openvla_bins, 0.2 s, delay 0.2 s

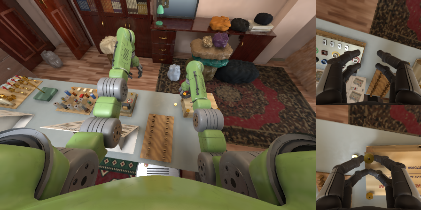R 207 -73 802, 0 52 85, 100 -3 2, 18, tips 18 -15 147, 18 19 147, -18 6 143, -18 -6 143. L -165 -217 759, 0 52 85, 99 -10 6, 38, tips 19 27 147, 18 -27 147, -18 -27 146, -18 27 146. Base. Camera 757, 0 -52 -85

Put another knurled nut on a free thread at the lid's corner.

128 128 128 128 129 130 7 128 128 128 128 128 128 128 128 128 128 128 128 128 128 128 128 128 128 77 128 128 128 128 128 128 128 128 128 128 128 128 128 128 128
